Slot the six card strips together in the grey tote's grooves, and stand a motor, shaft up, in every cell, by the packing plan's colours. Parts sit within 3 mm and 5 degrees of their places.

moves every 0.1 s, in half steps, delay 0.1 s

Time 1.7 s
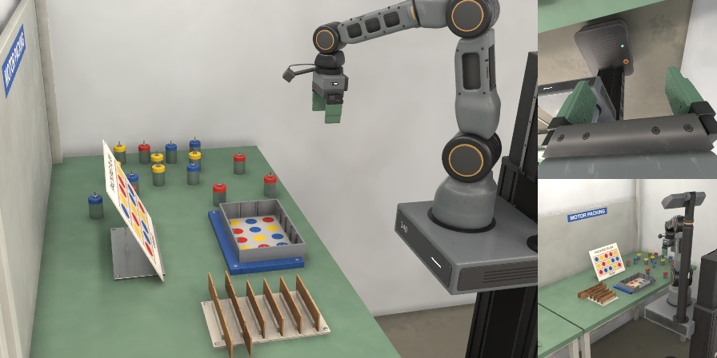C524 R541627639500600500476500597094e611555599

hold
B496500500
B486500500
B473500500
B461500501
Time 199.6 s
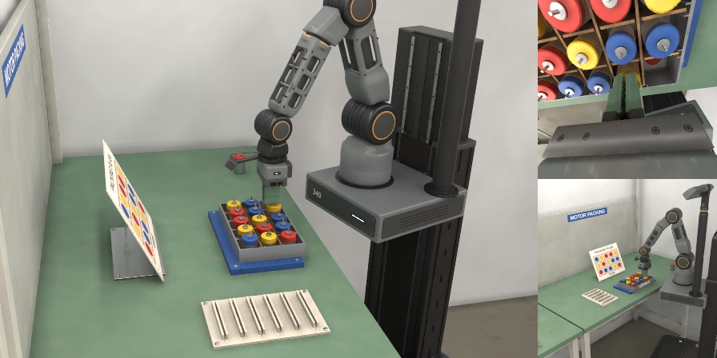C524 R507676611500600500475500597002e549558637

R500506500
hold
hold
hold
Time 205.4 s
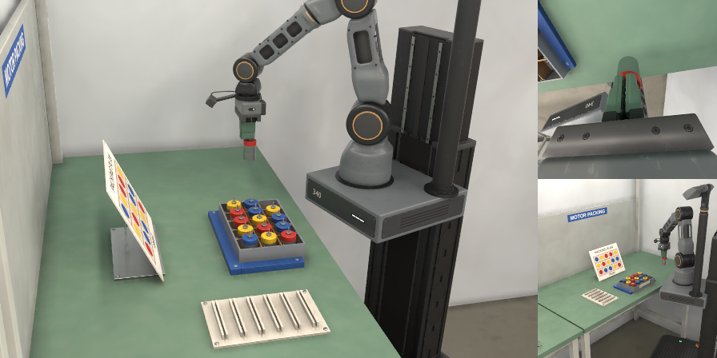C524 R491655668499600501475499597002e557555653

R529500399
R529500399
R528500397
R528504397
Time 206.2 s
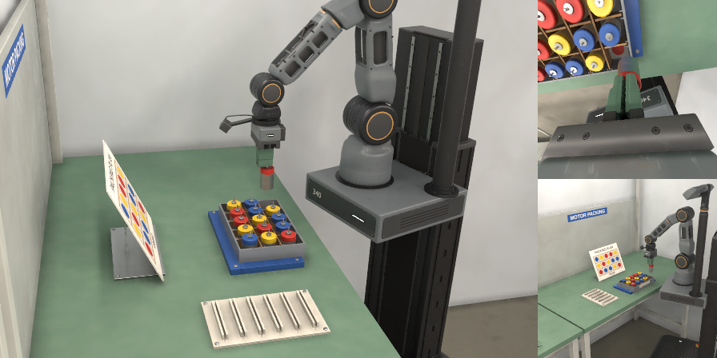C524 R504658626500600501475499597002e564554648

R502530492
hold
hold
hold
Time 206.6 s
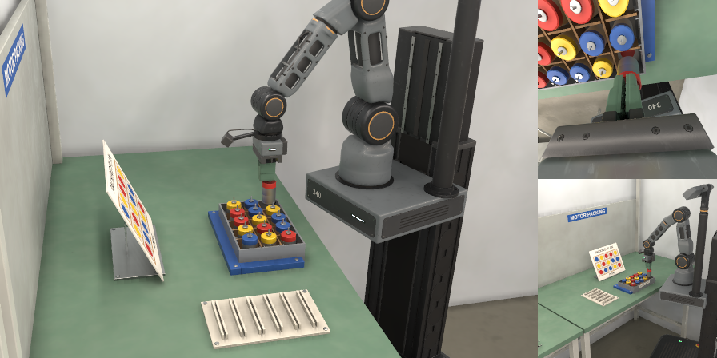C524 R504665622500600500475500597002e559555645

R502510499
R502524499
R502532499
R500536500
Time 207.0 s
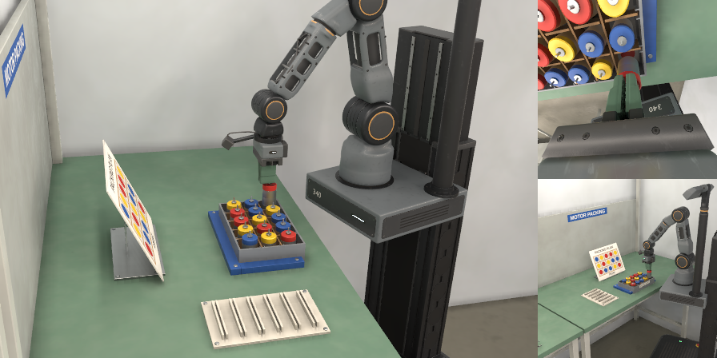C524 R505667622500600500475500597002e557555644

R500538500
R500538500
R500526500
R500514500500500500515
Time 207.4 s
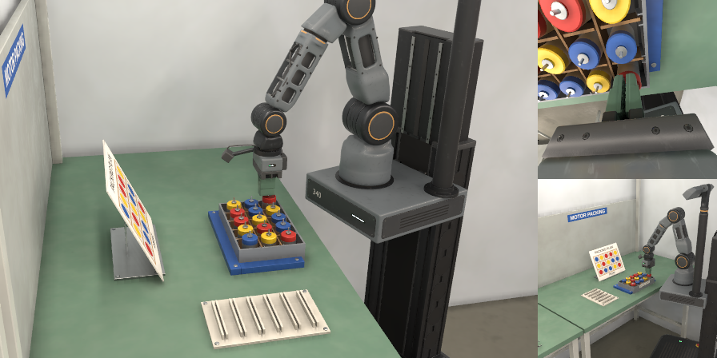C524 R505676622500600500475500597002e549557641

R500506500
hold
R500500500
hold
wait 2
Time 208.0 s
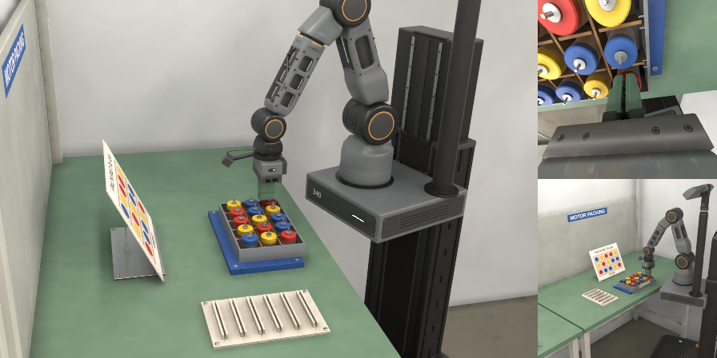C524 R505678622500600500475500597002e547558640

hold
hold
hold
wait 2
R500472500
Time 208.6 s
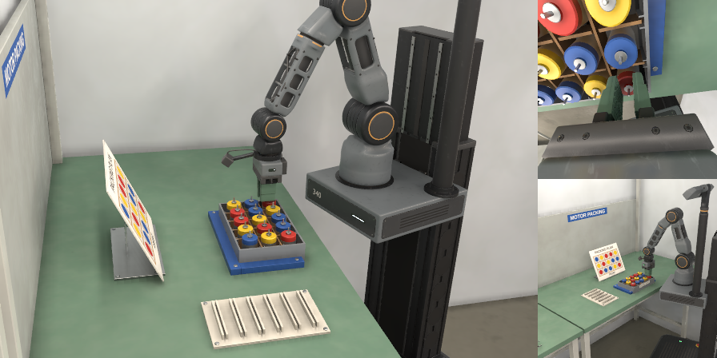C524 R505678622500600500475500597017e547558640

R501442497500500500540
R503418493500500500540
R506408487500500500540
R514408471500500500536
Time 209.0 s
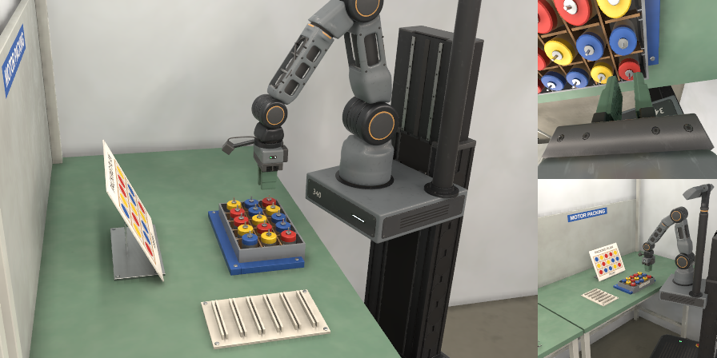C524 R505667622500600500475500597023e557555644

R523420456
R526448449
R524476453
R514494471
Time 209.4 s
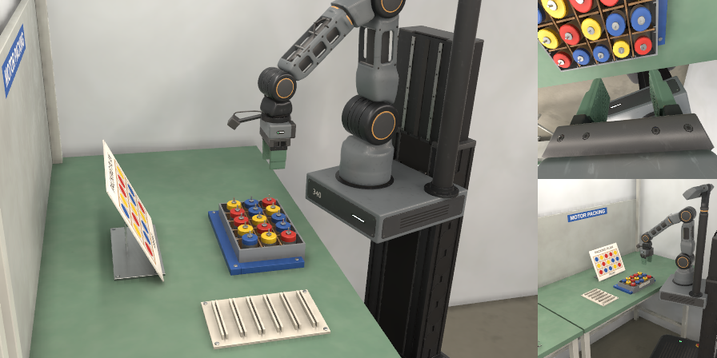C524 R509651615499600500475500597055e569554650

hold
R500500500
hold
hold
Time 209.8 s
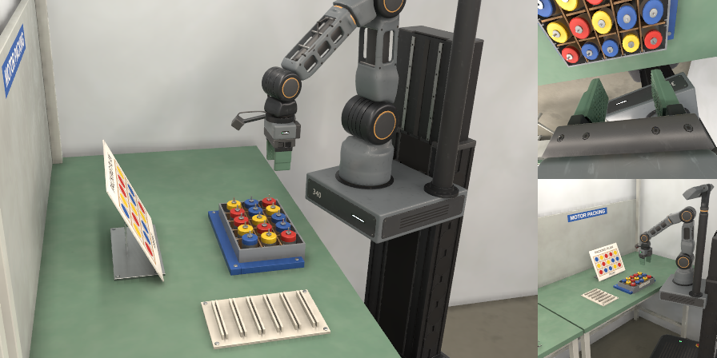C524 R511649610500600500475500597059e569554650

hold
hold
hold
hold
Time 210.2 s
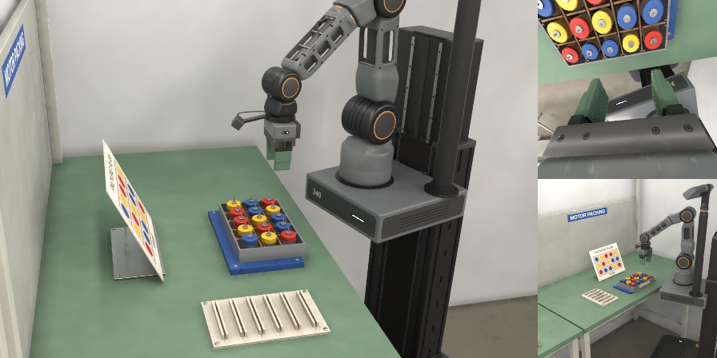C524 R511649610500600500475500597059e569554650

hold
hold
hold
hold
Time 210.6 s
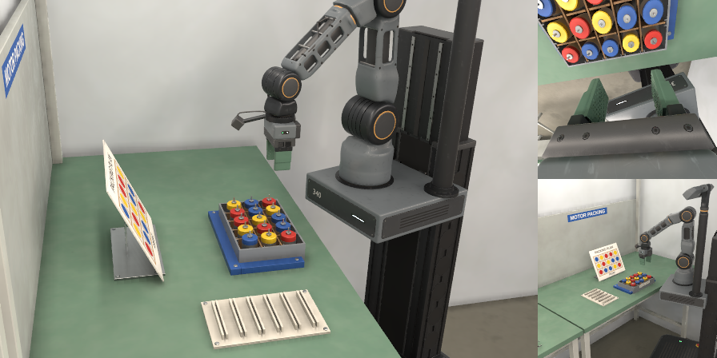C524 R511649610500600500475500597059e569554650

done
